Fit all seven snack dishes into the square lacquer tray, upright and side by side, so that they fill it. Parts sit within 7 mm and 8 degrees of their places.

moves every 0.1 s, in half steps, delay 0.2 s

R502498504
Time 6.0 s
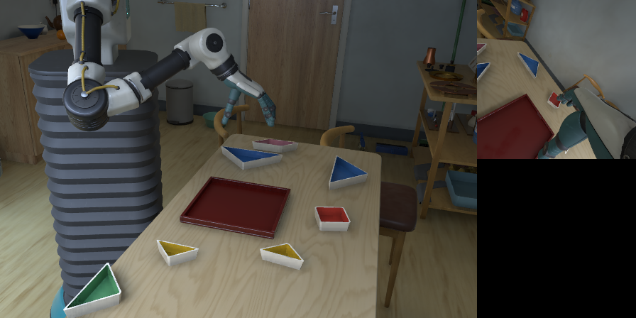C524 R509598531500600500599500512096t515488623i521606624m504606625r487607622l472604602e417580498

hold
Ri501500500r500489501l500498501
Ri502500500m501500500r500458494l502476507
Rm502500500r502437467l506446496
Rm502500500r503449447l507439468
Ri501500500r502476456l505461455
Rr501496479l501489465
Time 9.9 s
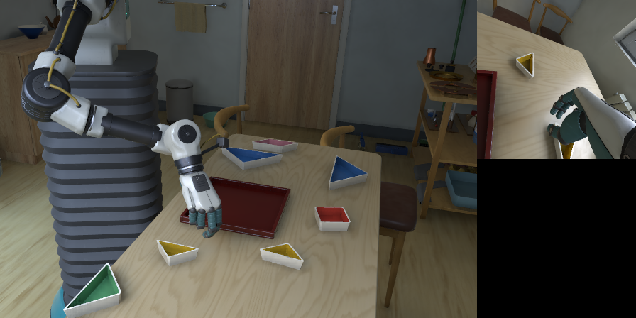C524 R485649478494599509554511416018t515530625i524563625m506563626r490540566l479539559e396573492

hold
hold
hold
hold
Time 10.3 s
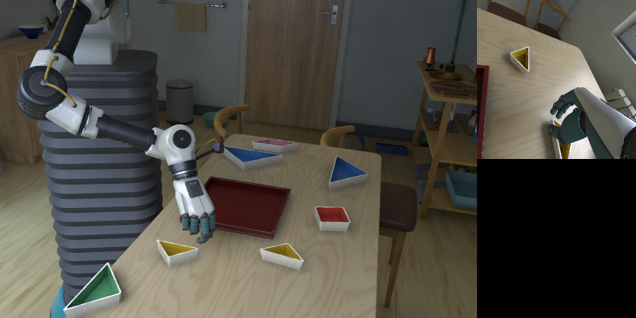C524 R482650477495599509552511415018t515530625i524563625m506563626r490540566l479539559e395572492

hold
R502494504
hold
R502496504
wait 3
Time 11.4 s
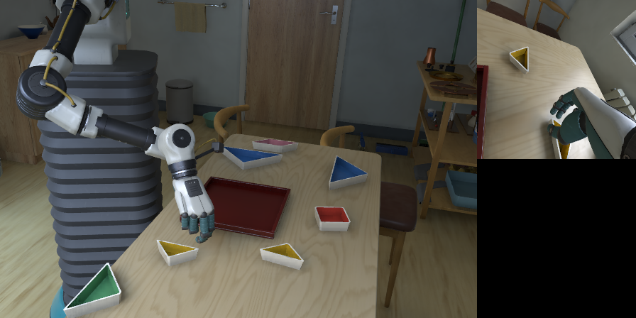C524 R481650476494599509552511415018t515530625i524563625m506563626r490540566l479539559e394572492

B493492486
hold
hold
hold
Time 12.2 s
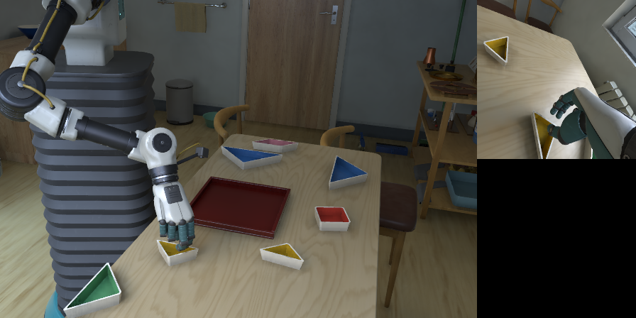C524 R471650468495599509547511412018t515530625i524563625m506563626r490540566l479539559e385572488

hold
hold
hold
R503500501
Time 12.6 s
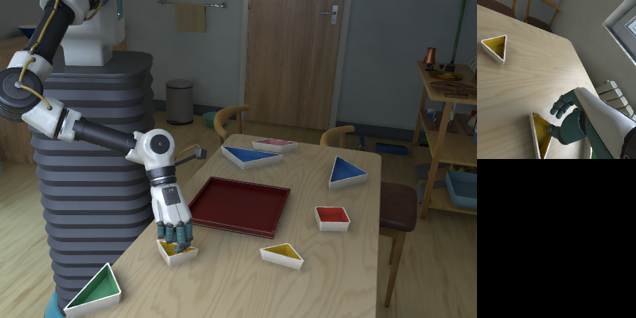C524 R471650467495599510547511412018t515530625i524563625m506563626r490540566l479539559e385572487

R502506499
R502518499
R503530501t500506500i500495500m500494500
R503536503
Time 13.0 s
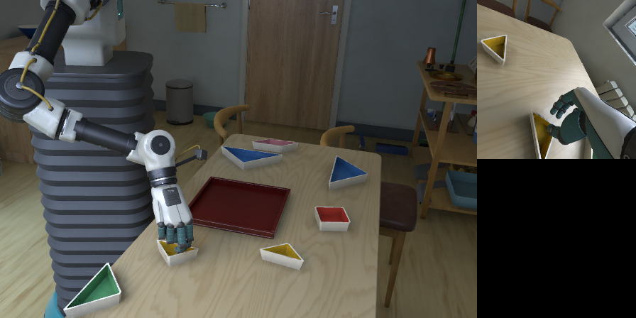C524 R471651467495599510547511412018t515530625i524563625m506563626r490540566l479539559e385572488

R503536503t500506500i500495500m500494500
R501526502t500505500i500495500m500494500
R501514502t500505500i500495500m500494500
Rt500505500i500494500
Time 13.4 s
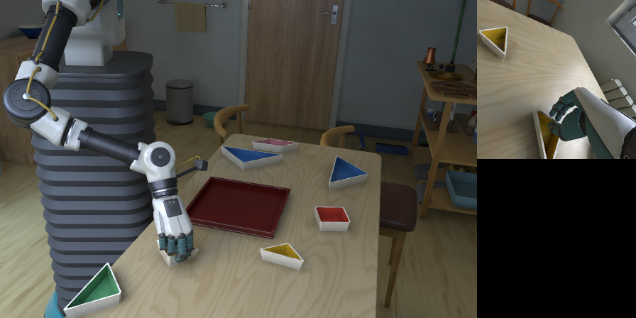C524 R471658467495599510547511412006t515536625i524558625m506556626r490540566l479539559e386579494

R501500502t500502499i500498500m500498499
Rt501510496i499497498m500495497r500500498l500500499
Rt502519492i498493496m499492495r500500497l500500497
Rt502524490i498491495m499490494l501500497
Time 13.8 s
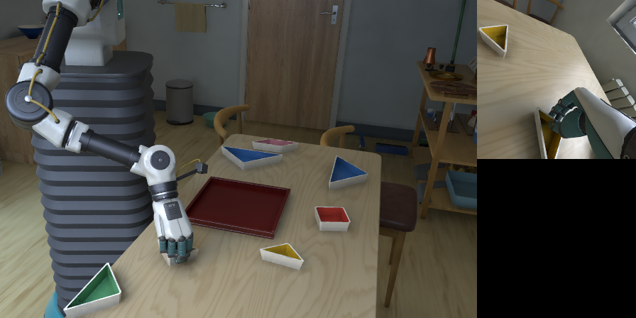C524 R471659467495599510547511412001t515538625i524554626m506553626r490540566l479539559e386581496

R501494502t502522491r500500497
R501486502r500500497l501501498
R502468510500494500500l501501498
R506444526500484500500r500500497l500500498
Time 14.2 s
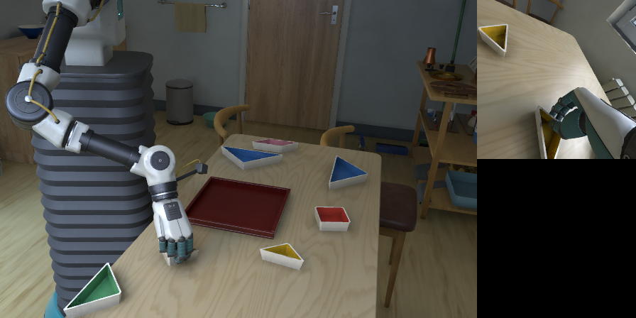C524 R471659467495599510547511412000t515540624i524553625m506552625r490540563l479539556e386581496

R512432549501466502500l500500498
R517436575501448502500r500501497l500500498
R520456594501434502500
R522476604500428500500i497491497r500501498l500501498
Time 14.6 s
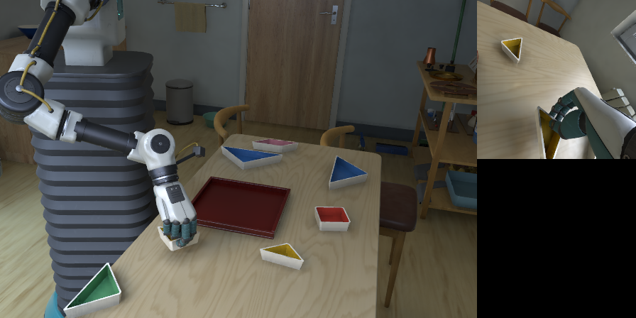C524 R473650473493599509560511420000t515540624i524553624m506552625r490540560l479540553e384574490

R522490608502424499500
R523496607502424499500r500501498
R523498607500424500500
R523498605500426500500
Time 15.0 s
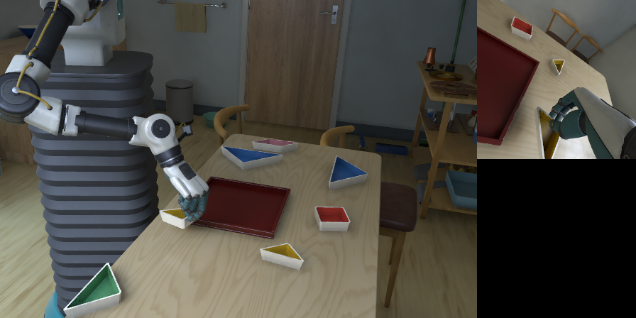C524 R476645493490599505590511458000t515540624i523554625m506552625r490541557l478541551e381575492

R522498608501424502500r499502499l500501500
R521498606501424502500
R520504600503428501500
R518510590502434499500
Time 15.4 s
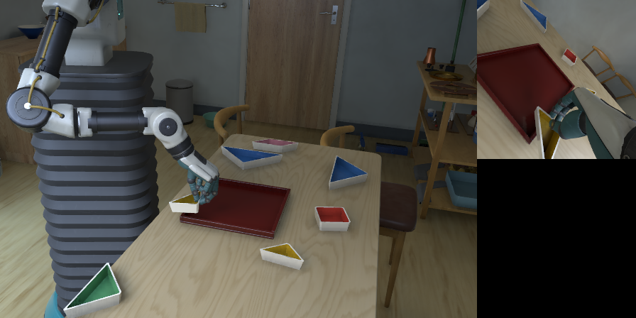C524 R481645513488599499599512507000t515540624i523554625m506552625r490542556l478541551e382586504

R514514570500450500500
R508512544500470500500
R505508522500486500500
R501502508500494500500
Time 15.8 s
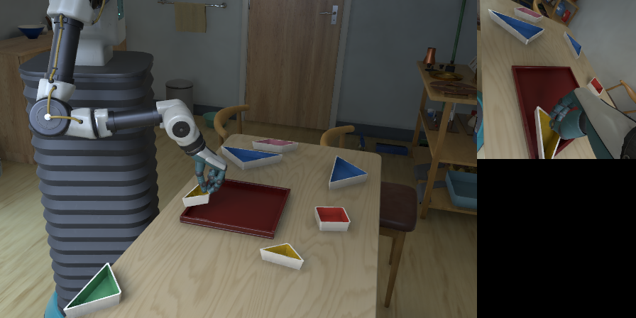C524 R484647528490599495590511543000t515540624i523554625m506552625r490543556l478542551e388595517

hold
hold
hold
hold
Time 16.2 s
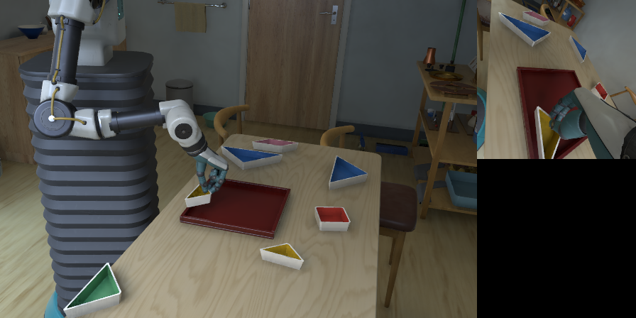C524 R484649531490599495587511549000t515540624i523554625m506552625r490543556l478542551e390596520

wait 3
R500498500
hold
R500500500
hold
Rt501521491m500491496
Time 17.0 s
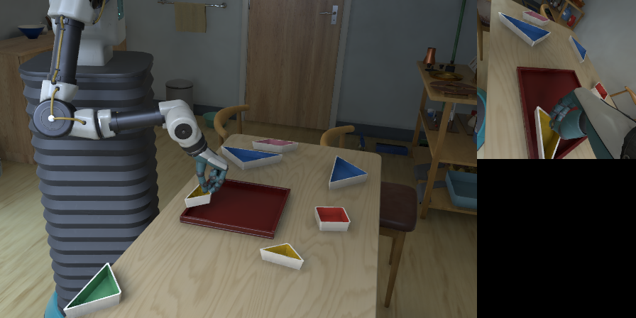C524 R484649531490599495587511549000t515540624i523554625m506552625r490543556l478542551e390596520

hold
hold
R500498504498496501500
R498500505494490502500
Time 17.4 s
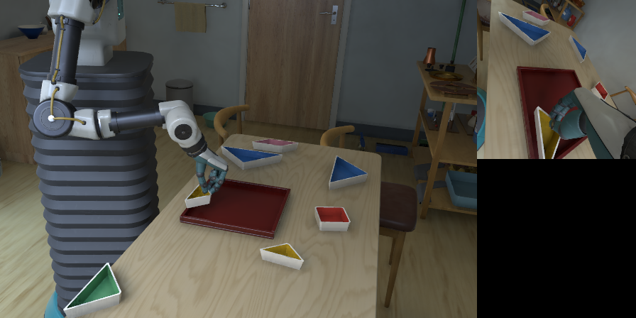C524 R484649530490599495587511549000t515540624i523553625m507552625r490543556l478542551e390596520

R499508507494488502500
R500516506494490502500
R500522504496494502500
R501524502
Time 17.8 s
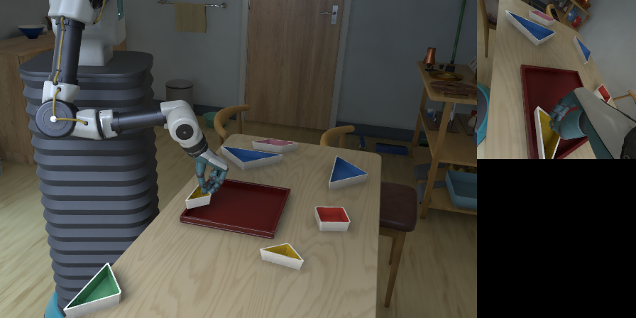C524 R484650531489599491584513553000t515540624i523553625m507552625r490543556l478542551e391597521

R501524502
R501520502
R499514503
R499506503t500516493i499493497m499493496
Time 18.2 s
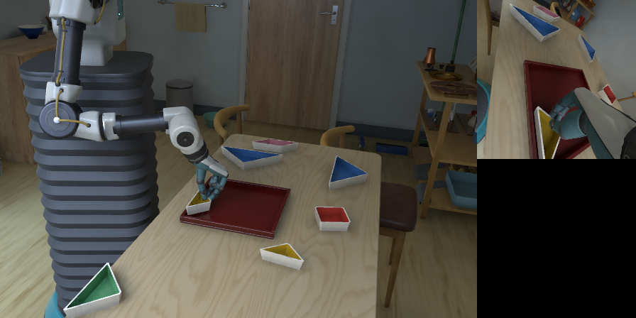C524 R484655531489599490582515555000t515540624i523553625m507552625r490543556l478542551e391598524

R498502501504500494500t500506498i500498499m500498499
R497500499508500488500t500499500i500501500m500501500
Rt500497500i500504500m500504500
R498500501t500496500i500505500m500505500
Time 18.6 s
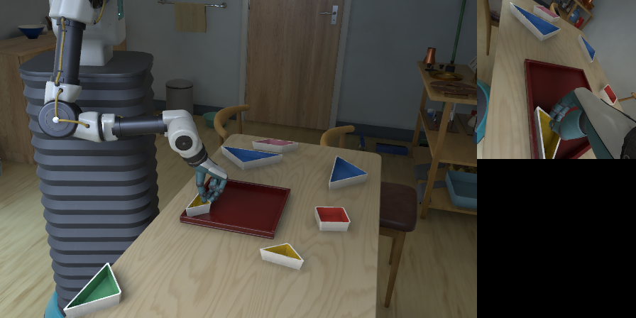C524 R484657531492599491583512555000t515539624i524554625m507552625r490543556l478542551e391598525

R501498502502500499500t500491500i500509500m500511500r500498504l501498503
Rt500494500i500506500m500508500r500499503l500499503
Rr500498507l501498506
Rr500500504l500499504
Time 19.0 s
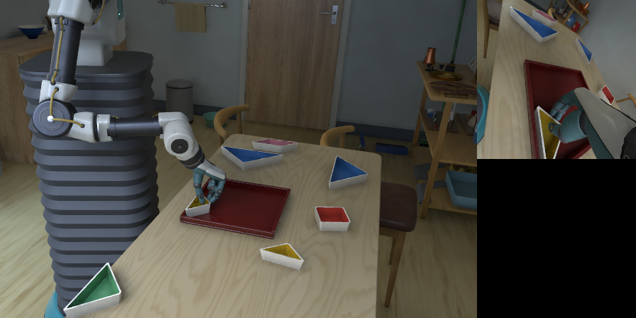C524 R483657531495600494583508555014t515532624i523561625m507561625r490542558l478541553e389597522

Rr500500504l500500503
R499494503r500500502l500500502
R499486503r500500502
R497472499498498501500
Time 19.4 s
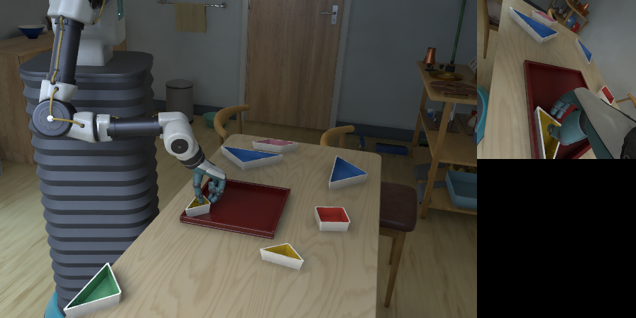C524 R483657531495600494583507555018t515530624i523563625m507563625r490541563l478540557e389597522

R493456494497498503500r500500501l501500501
R480454484494496511500r500499501
R469466474492494516500
R463484468491492519500r500499501
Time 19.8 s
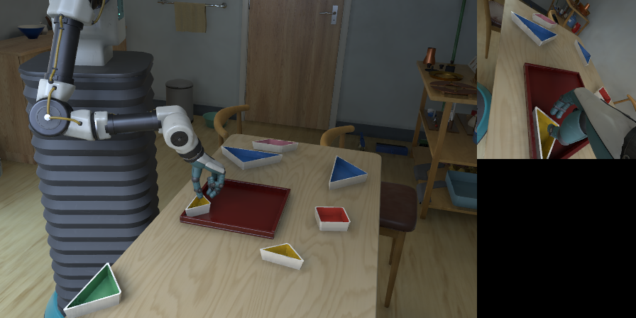C524 R482652530494600493583509556018t515530624i523563625m507563625r490541565l478539559e388596519

R460498467489492520500
R468504475489492515500
R480504484493496509500
R491502493498498505500
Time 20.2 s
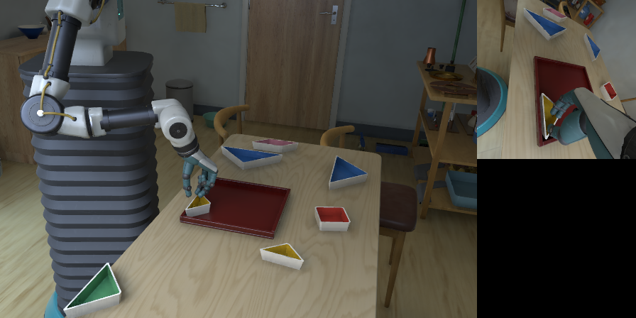C524 R474649523482597485577523559018t515530624i523563625m507563625r490540566l479540559e387591511

hold
hold
hold
hold
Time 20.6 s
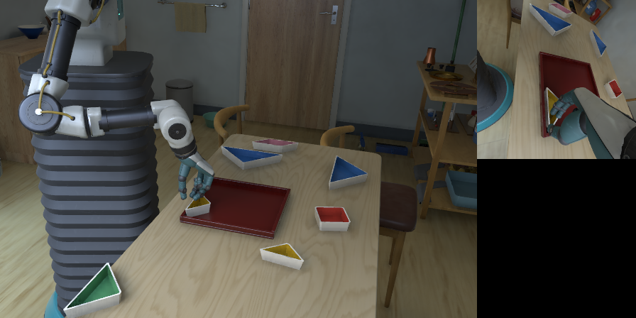C524 R472649522479596484576527560018t515530624i523563625m507563625r490540566l479540559e386590509

B499497499
B498492497
B497486495
B496480493
B495474491
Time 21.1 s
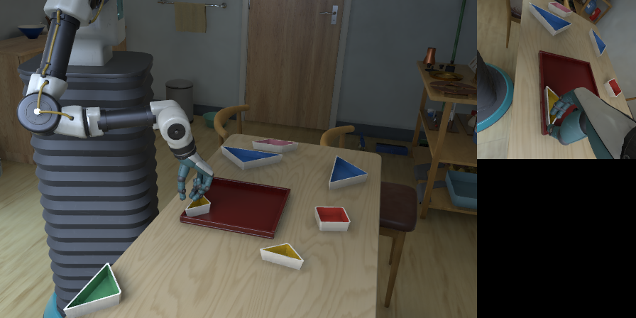C524 R471649520479596484576527559018t515530624i523563625m507563625r490540566l479540559e386590508

B494470489
B493466487
B492463486
B491460486
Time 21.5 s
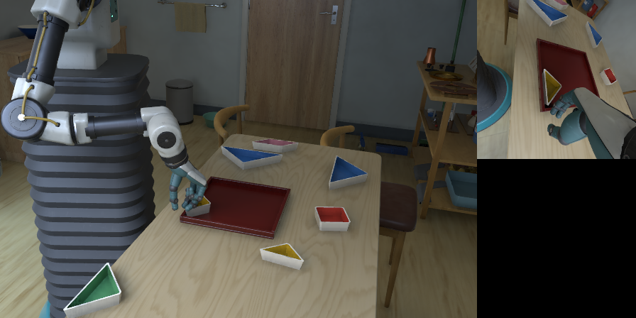C524 R467649505478596484578527557018t515530624i523563625m507563625r490540566l479540559e382590497

B490458485
B490456484
B491457484
B491456484
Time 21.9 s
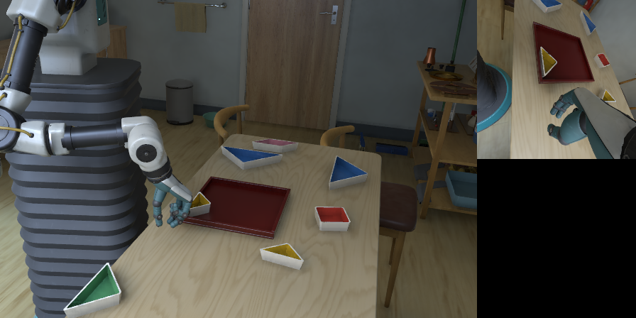C524 R460649485478596485580527553018t515530624i523563625m507563625r490540566l479540559e375590481

B491458485
B491459485
B492462486
B492465487
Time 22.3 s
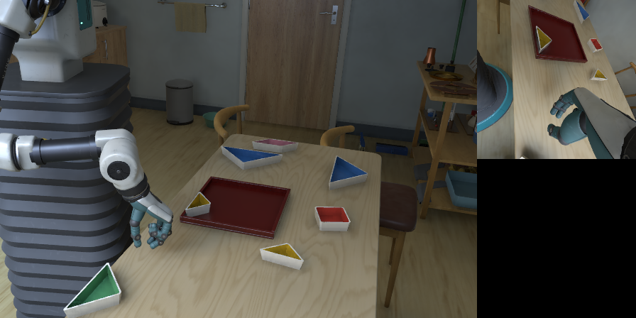C524 R452649463477596487583527550018t515530624i523563625m507563625r490540566l479540559e366590463

B493469489
B494474491
B495478492
B497484494
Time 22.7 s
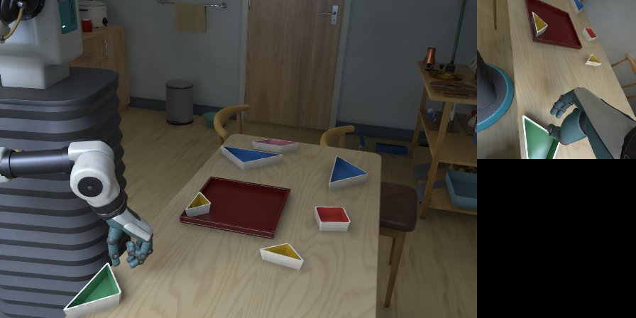C524 R444649446477596487584526546018t515530624i523563625m507563625r490540566l479540559e359591449

B498490496
hold
hold
hold
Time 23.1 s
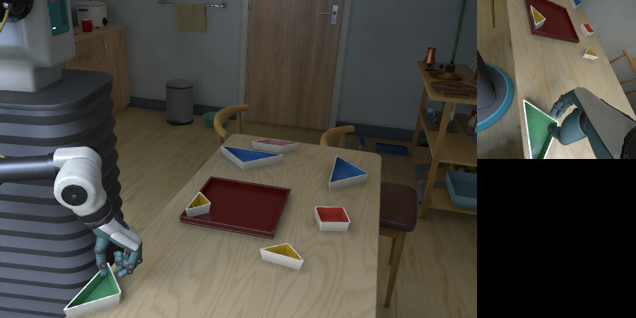C524 R441649439476596488585527545018t515530624i523563625m507563625r490540566l479540559e355591443

hold
hold
hold
hold
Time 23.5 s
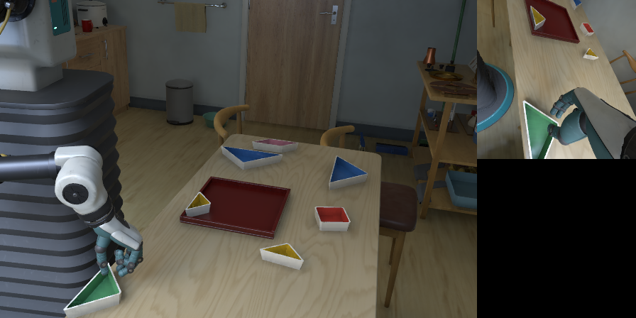C524 R441649440476596488585527545018t515530624i523563625m507563625r490540566l479540559e355591443

hold
hold
R503500507
R505506513
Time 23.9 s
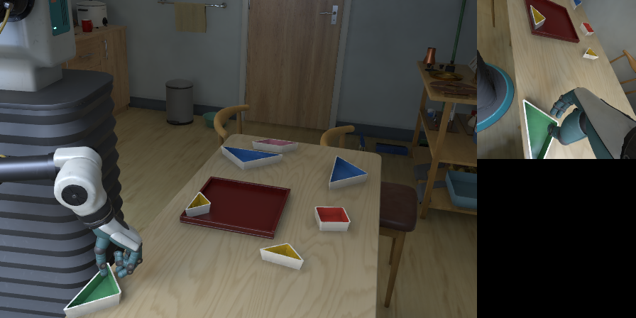C524 R441649439476596488585527545018t515530624i523563625m507563625r490540566l479540559e355590442

R506520515
R505530511t500505500i500497500m500495500
R502536506
R502536504i500497500m500495500
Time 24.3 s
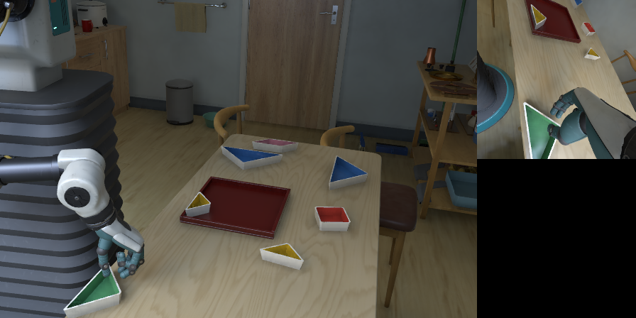C524 R441652441476596488585527545018t515530624i523563625m507563625r490540566l479540559e355592446

R501528502t500504500i500496500m500495500
R503514501t500504500m500495500
R503504501t500504500i500496500m500495500
Rt500504500i500496500m500495500
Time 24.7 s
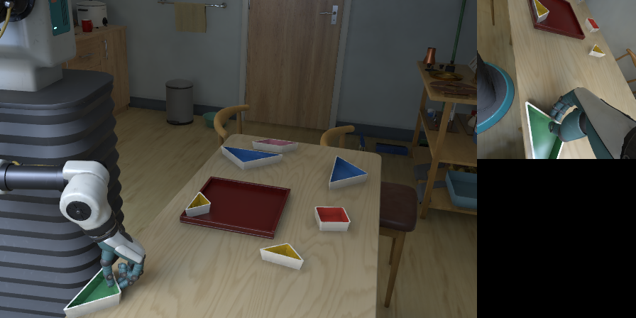C524 R442659442476596488585527545006t515536624i524558625m507557625r490540566l479540559e357595450

Rt500499500i500496500m499500500
Ri500496500
Rt500506499i500499500m500497499
Rt501516495i499496498m500492497r500501498l500500499
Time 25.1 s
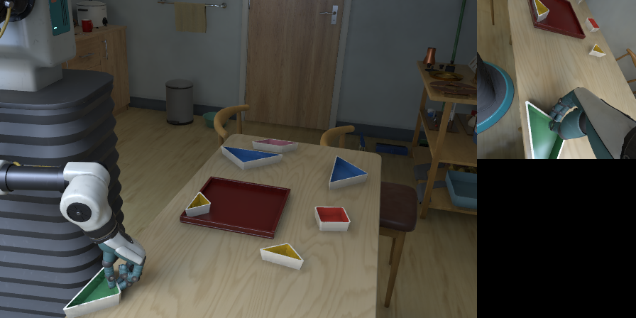C524 R442659442476596488585527545002t515537625i524554625m507553626r490540566l479540559e357595451

Rt502524490i498492496m499488494r500500497l500500497
R501494502t503526488i497490495m499488493
R501486502t503524489m499487493r500500497
R503468503498494501500r500500497l501501498
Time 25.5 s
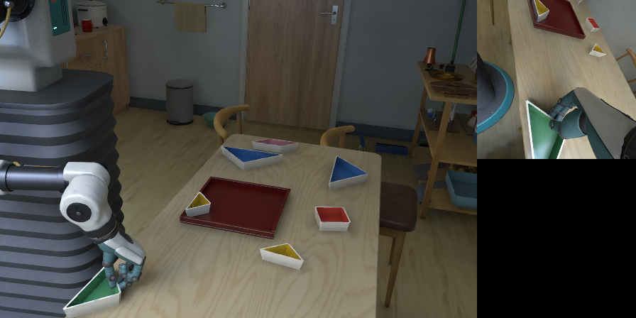C524 R442659442476596488585527545000t515540624i524553625m506553625r490540564l479540557e357595451

R509444505498484501500t501524490l501501498
R518432507498470501500r500500497l501501498
R526434511500454500500l500500498
R531452513501442502500
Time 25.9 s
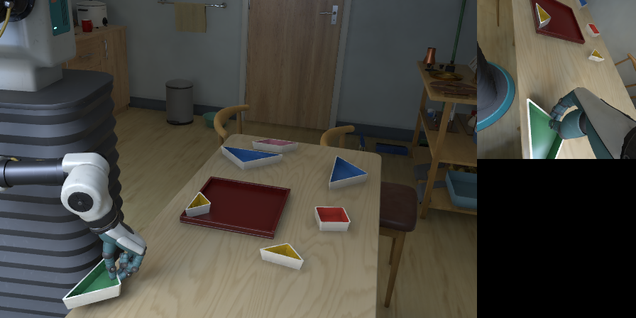C524 R443652442477596485582527550000t516539624i523553625m509552625r490540561l479540555e357594449

R534474514501436502500m496487493r500501497l500500498
R534490514501436502500
R530496514500442500500
R524496510500456500500i499491496r500501499l500501499
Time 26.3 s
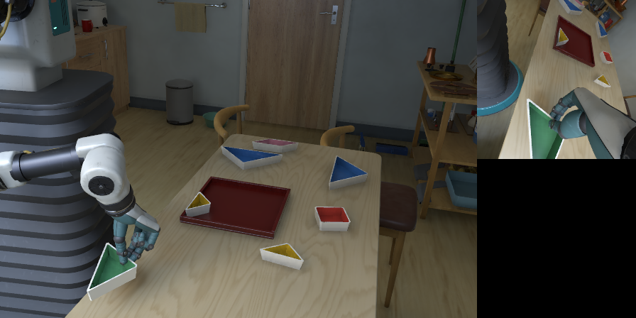C524 R449644444484596478556527578000t516539624i522553625m509552625r490541558l479541553e366595446

R514498507500474500500
R506498504501488502500
Rr499502499
R501496502498498501500
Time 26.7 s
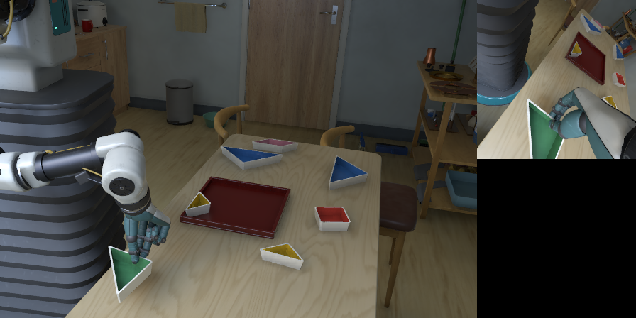C524 R453644445491596475535527590000t516539624i523553625m508552625r490542556l478541551e375597450

hold
R501496502
hold
B500500506
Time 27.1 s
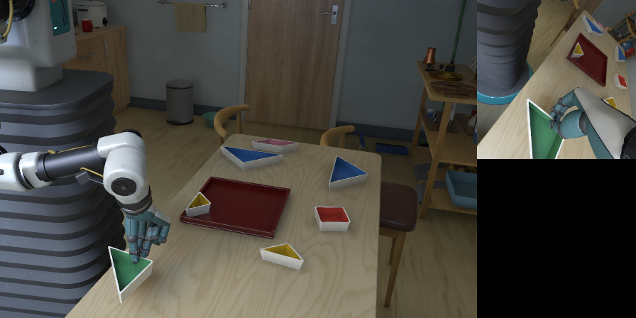C524 R453644445491596474532527591000t516539624i524553625m509552625r490543556l478542551e376598450

B499499517
Ri498492497m496486492 B498497530
B498496542
B498496552
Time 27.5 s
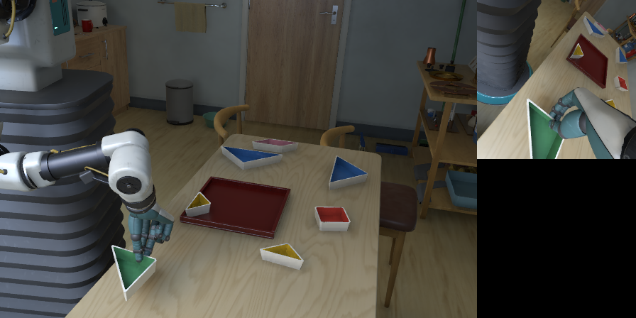C524 R455644447491596474529527592000t516539624i524553625m509552625r490543556l478542551e378598450

B497495561
B496494569
B496494573
B497494576
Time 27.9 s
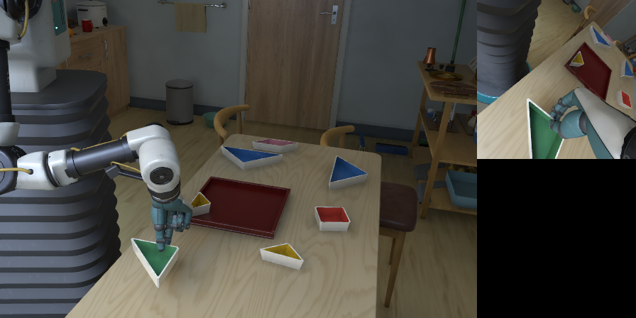C524 R466644458496596473514527595000t516539624i524553625m509552625r490543556l478542551e388598448

B497494577
B497494576
Rm496485491 B496494573
B497495566
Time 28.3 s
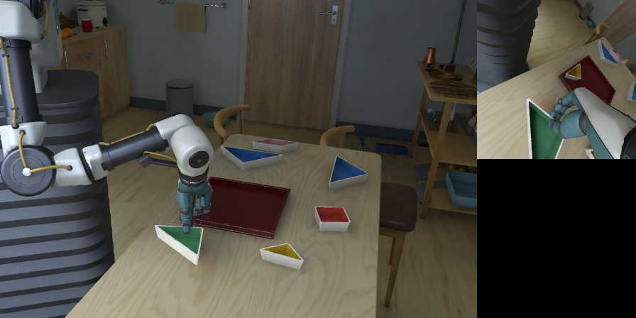C524 R475644474501596473495527596000t516539624i524553625m509552625r490543556l478542551e403598449

B497495560
Rt502524489m499488493 B497496551
B498497540
B499498528
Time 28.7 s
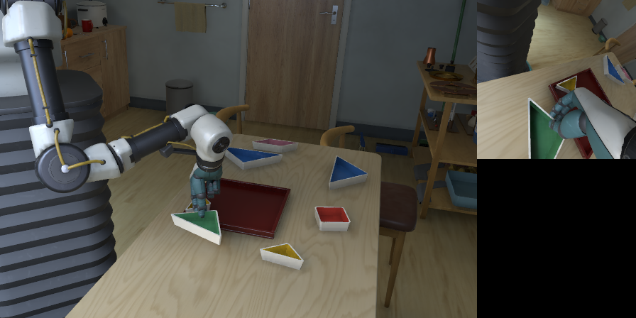C524 R483644494507596474473527592000t516539625i523554625m505551625r490543556l478542551e416598453

B499499515
B499499507
B500498510
B500495521
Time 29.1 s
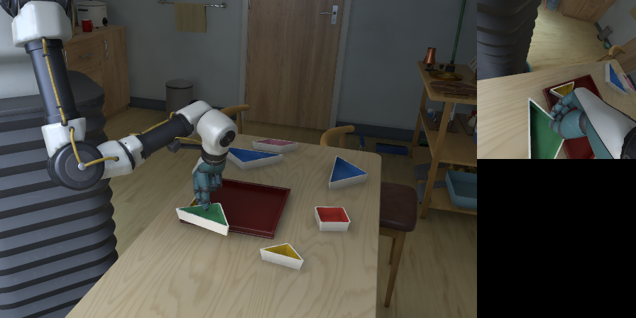C524 R484644501509596474467527590000t516540624i523554625m506551625r490543556l478542551e421598456

B500492534
B499490546
B499488557
Rt501524490m499488494 B500486564
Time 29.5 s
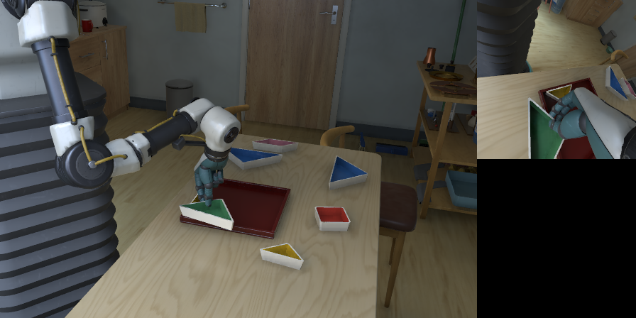C524 R486644507511596475460527587000t516540624i523554625m506551625r490543556l478542551e426598456

B500484571
Rm501490495 B500484575
Rt500524489m504494496 B499484576
B500484577
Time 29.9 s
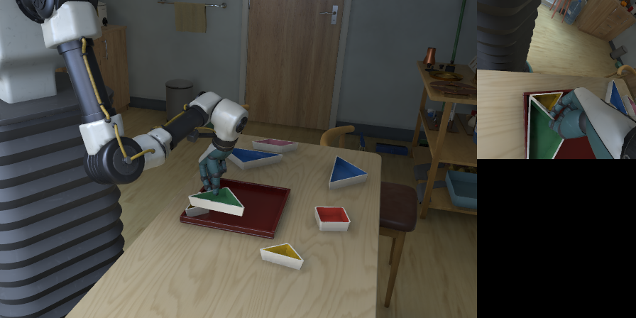C524 R489644521515596477446527579000t516539625i523554625m502550624r490543556l478542551e440598462

Rm500489494 B500484576
B500484572
Rt498523490m498487493 B499486565
B499488555
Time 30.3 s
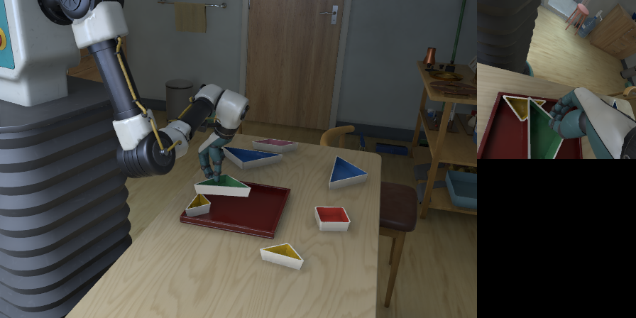C524 R488644542521596482427527563000t517540624i524554625m508552625r490543556l478542551e454598471

B499490547
B500492536
B500495524
Rm500489494 B500498511
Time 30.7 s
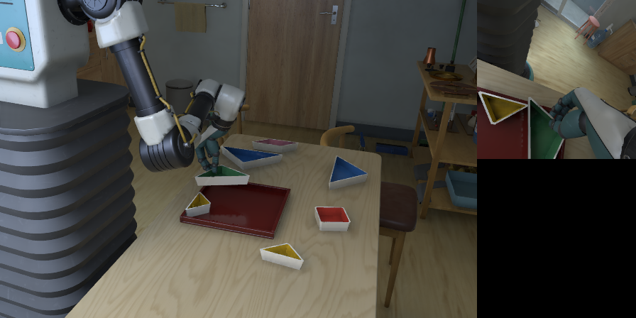C524 R485644555523596485418527550000t516540624i524554625m506551625r490543556l478542551e463598481

hold
hold
Rm496486492
hold
